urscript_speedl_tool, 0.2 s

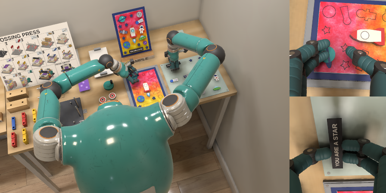R 93 1381 1052, 0 100 1, 28 1 -96, 14, tips 0 -18 129, 12 14 130, -12 14 130. L -109 1344 956, 55 81 17, 28 1 -96, 26, tips 0 22 145, 12 -21 146, -12 -22 148. Base. Camera 1381, -4 85 53, 100 4 0

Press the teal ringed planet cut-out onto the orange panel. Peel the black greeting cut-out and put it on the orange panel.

speedl(in_tool([-0.001, -0.001, -0.034, 0.00, 0.00, 0.00]), a=5) # right
rq_move(255) # right
set_thumb([0.000, 0.000, 0.000]) # right
set_index([0.000, 0.000, 0.000]) # right
set_middle([0.000, -0.005, 0.000]) # right
speedl(in_tool([0.028, 0.000, -0.043, 0.00, 0.00, 0.00]), a=5) # left
rq_move(197) # left
set_thumb([0.000, 0.000, 0.000]) # left
set_index([0.000, 0.000, 0.000]) # left
set_middle([0.000, -0.001, -0.001]) # left
set_base([0.000, 0.000, 0.00])
